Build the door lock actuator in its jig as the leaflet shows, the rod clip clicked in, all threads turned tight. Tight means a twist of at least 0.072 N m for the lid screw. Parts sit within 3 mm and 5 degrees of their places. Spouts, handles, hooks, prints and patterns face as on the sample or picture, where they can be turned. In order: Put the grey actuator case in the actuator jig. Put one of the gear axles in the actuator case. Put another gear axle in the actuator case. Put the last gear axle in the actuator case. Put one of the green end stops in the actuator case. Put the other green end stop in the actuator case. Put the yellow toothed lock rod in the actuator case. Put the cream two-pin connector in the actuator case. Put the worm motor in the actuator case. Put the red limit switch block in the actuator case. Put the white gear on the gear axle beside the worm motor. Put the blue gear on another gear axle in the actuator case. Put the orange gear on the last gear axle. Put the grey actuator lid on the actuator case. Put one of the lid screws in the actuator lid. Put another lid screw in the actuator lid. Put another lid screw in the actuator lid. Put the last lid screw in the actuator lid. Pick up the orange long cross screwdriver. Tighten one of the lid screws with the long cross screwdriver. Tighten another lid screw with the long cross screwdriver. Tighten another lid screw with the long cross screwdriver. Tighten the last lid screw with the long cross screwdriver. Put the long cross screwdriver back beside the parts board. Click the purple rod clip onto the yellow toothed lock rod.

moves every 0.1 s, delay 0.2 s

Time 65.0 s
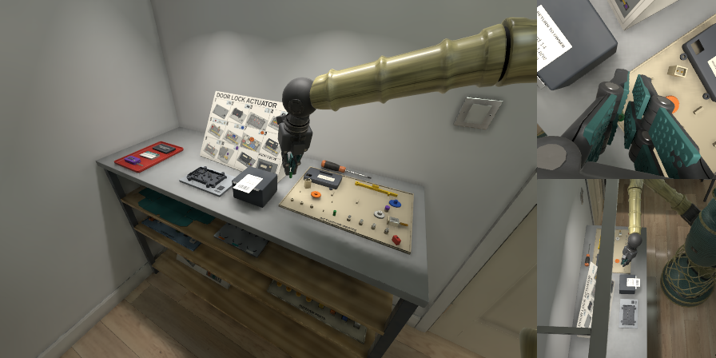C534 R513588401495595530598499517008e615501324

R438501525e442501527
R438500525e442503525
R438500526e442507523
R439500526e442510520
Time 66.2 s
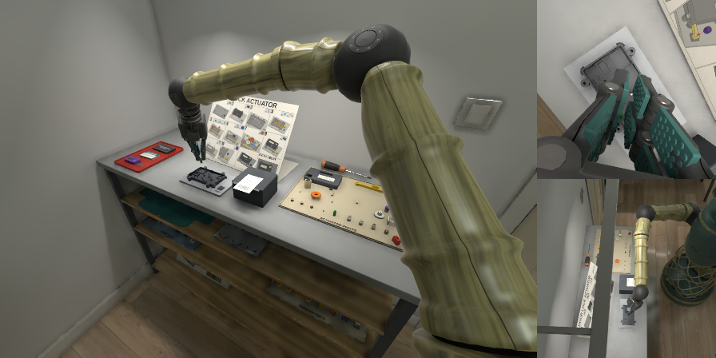C534 R438593431494596529598500517008e541514353

R501513500
R501506500
hold
hold
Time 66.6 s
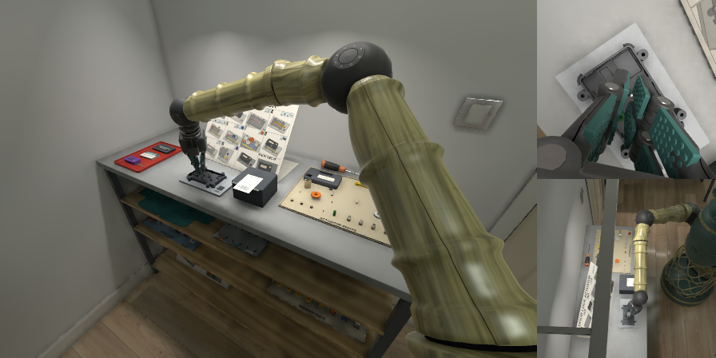C534 R435606432494595530598501517008e538518355

R500500500
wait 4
R501500499
hold
hold
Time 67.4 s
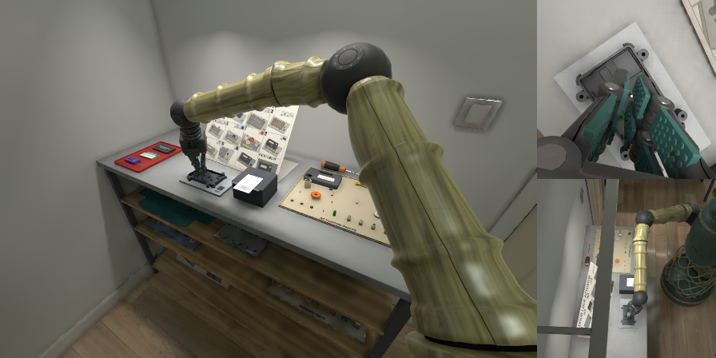C534 R435607432494595530598501517008e538519355

hold
R499502501
R499505501
R499506501
R500505500
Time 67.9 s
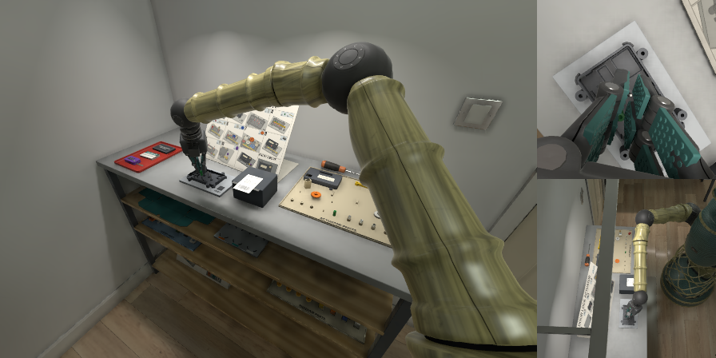C534 R435607433494595530598501517008e538519355

R500504500
R500504500
hold
hold
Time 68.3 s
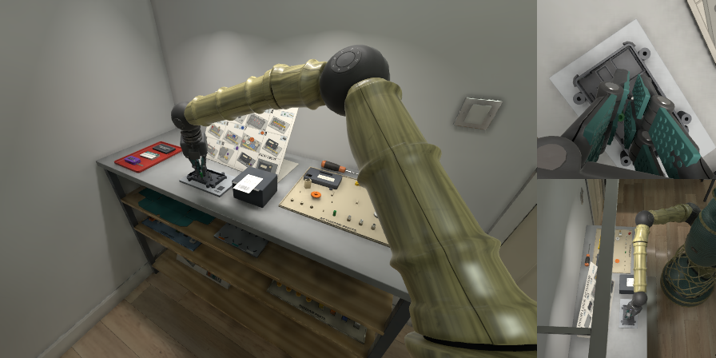C534 R435609433494595530598501517008e538520356

hold
R500504500
R500508500501500500500
R500510501
R500510501
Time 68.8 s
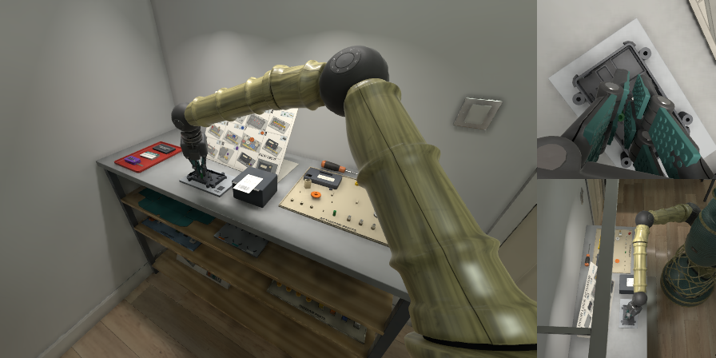C534 R435610433494595530598501517008e537520356

hold
R500507501501500500500
hold
hold
R500504500500500500500
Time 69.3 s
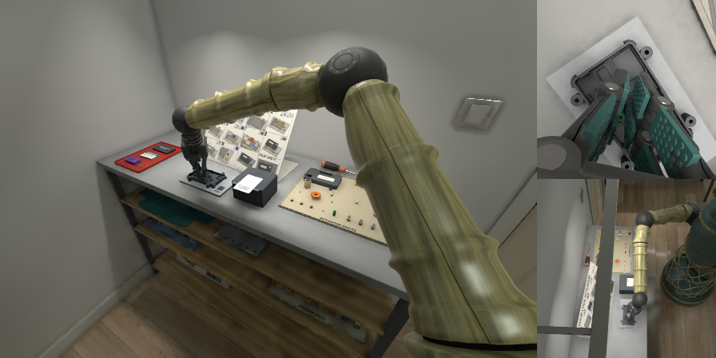C534 R435612433494595531598501517008e537520356

R500501500500500500510
R500500500500500500506
hold
hold
R499498500e502503502
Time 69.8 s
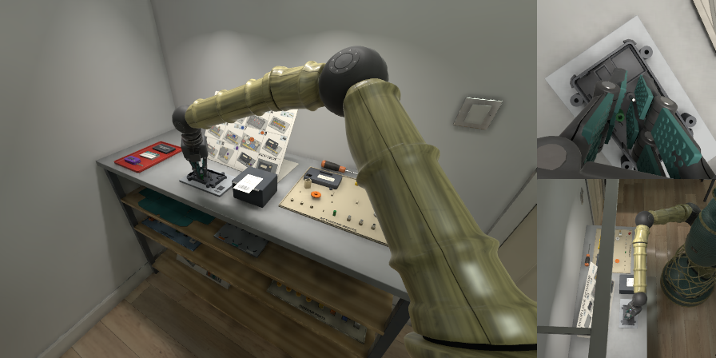C534 R435612433494595530599501517014e537520356

R499495500e502501501
R500490500
R500482499
R502475498
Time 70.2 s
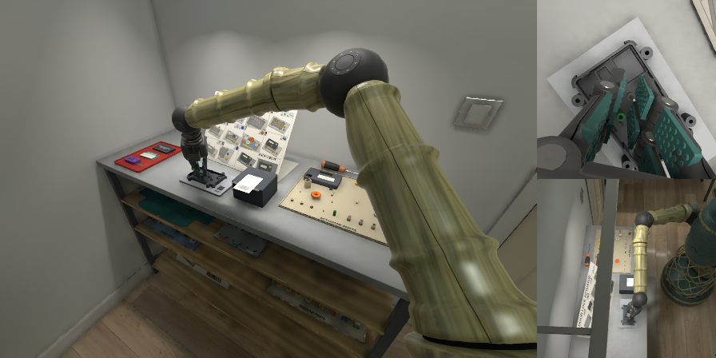C534 R435611433494595530599501517014e538521356

R510465496e513485493
R521458491e525479490
R539468483500499500500e542475487
R554486476e556476486
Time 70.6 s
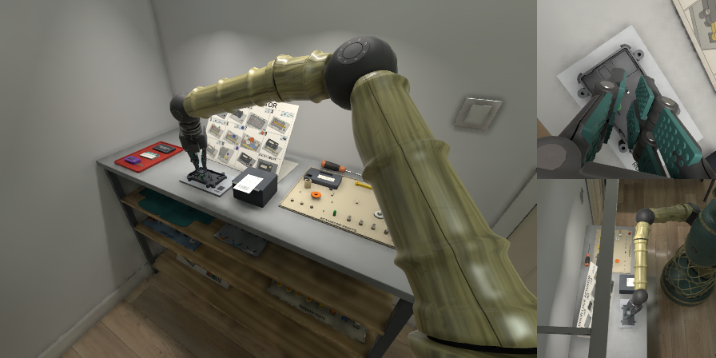C534 R437601432494595530599501517014e541515354

R562498475499499500500e563481485
R564500474499498500507e563485484
R563501473499498499500e563488481
R564500472499498499500e562492479
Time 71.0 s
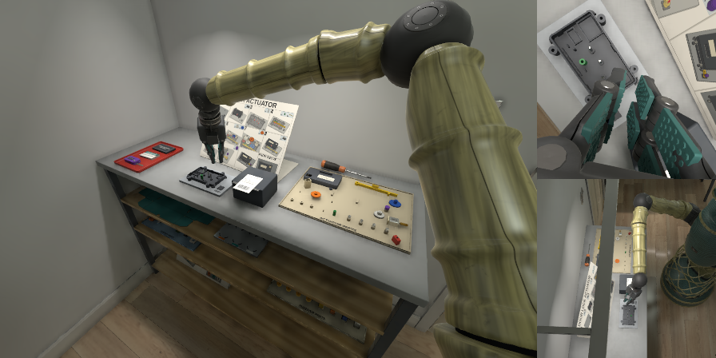C534 R458592423493595531598501518014e562505347

R563501473e562496477
R563501474499499499500e561498475
R563501473499498499500e562502473
R563501472499498499500e562506470
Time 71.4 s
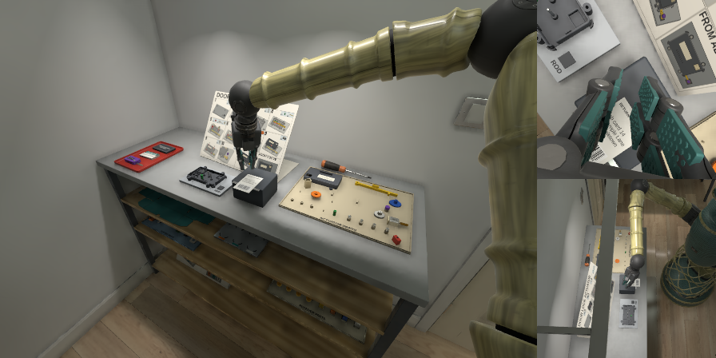C534 R485591412492595531598501521021e590501338

R563501473e562510468
R563501473499499499500e562514465
R563501473499498499500e561518463
R562502473e560523461
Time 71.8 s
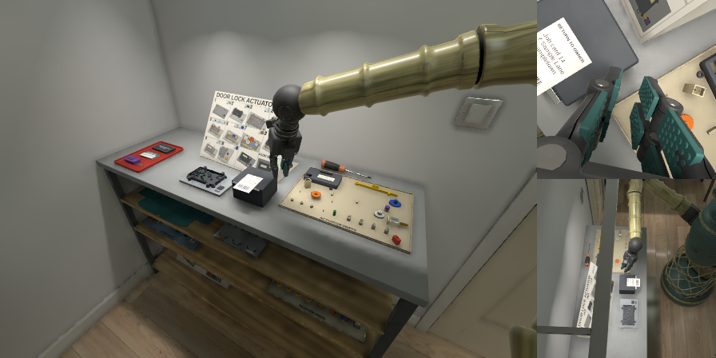C534 R512591400492595531597501524021e617503325

R561506474e557529461
R557513476499499499500e552534463
R540525483e536530477
R521534491e518522493
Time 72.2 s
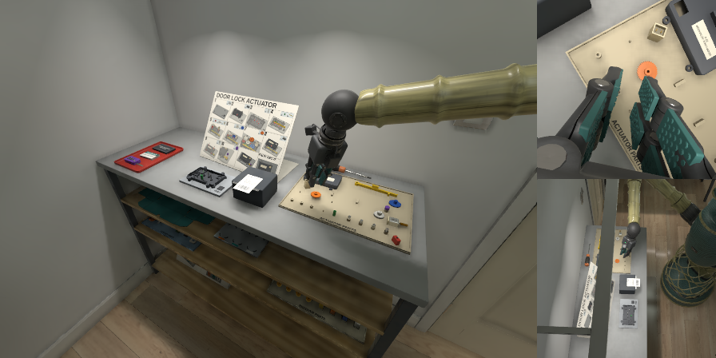C534 R538592388491595530597501526021e643514308

R507531497e505512503
R501520499e501506504
R500508499
hold
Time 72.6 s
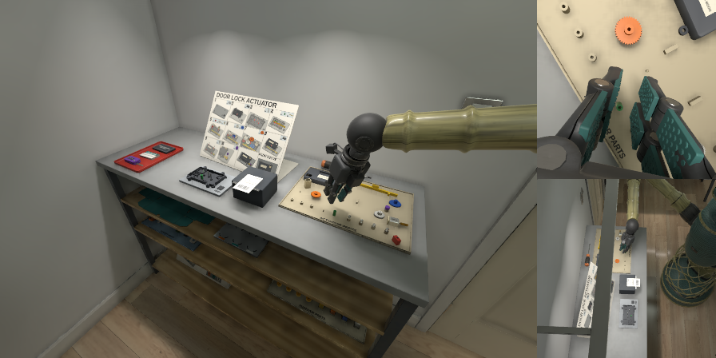C534 R550604383491595530596500527021e654524302

hold
hold
R500500500
R500501500
R499508500
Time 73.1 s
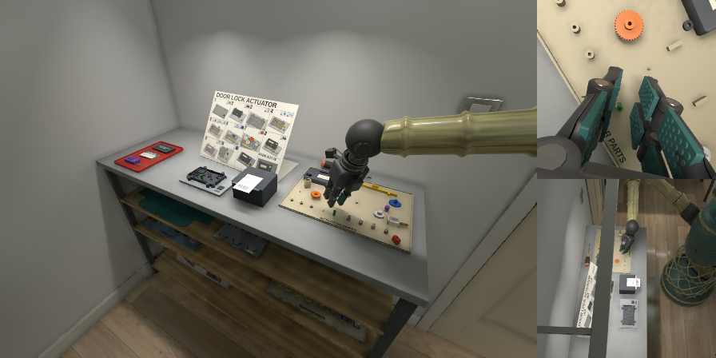C534 R550606384492595530596500526021e653524303

R499514500
R500516500
R500514500
R500507500
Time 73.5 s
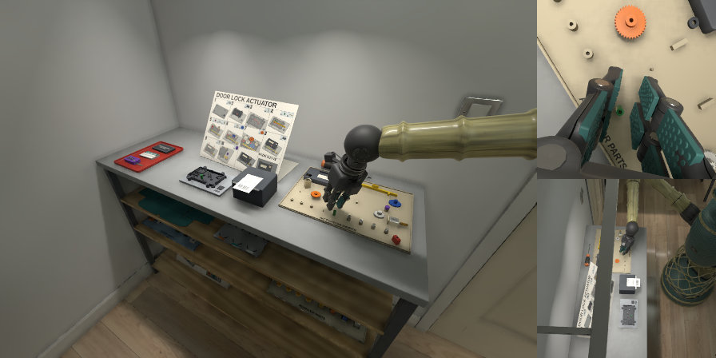C534 R550609384492595530596500526021e653525304

R499501500501500500479
R499499499
R499500499500500500500
hold
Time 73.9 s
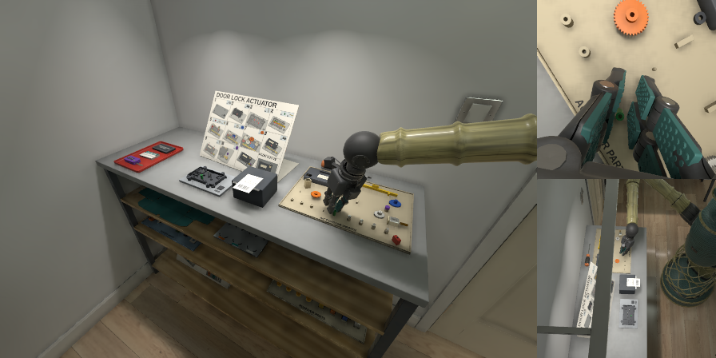C534 R550613384492595530596500526008e653525305

R500499500
R500496500
R499491500
R499484499
R499477500e502496495
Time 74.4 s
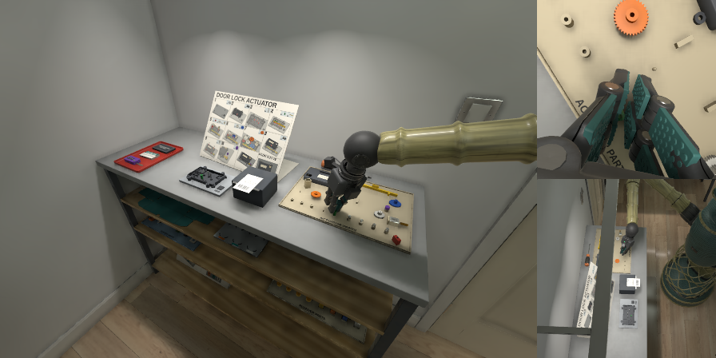C534 R550613384492595530596500526008e653525304

R497463501e499492494
R491453504e492482495
R474455510e476470508
R456467518e459464524
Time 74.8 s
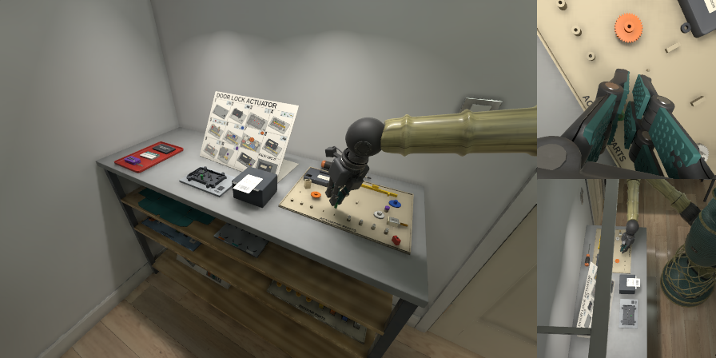C534 R550603384492595530596500526008e653523302

R444483524e448466534
R439495526e444473538
R439500526e443479538
R439500526e443484536
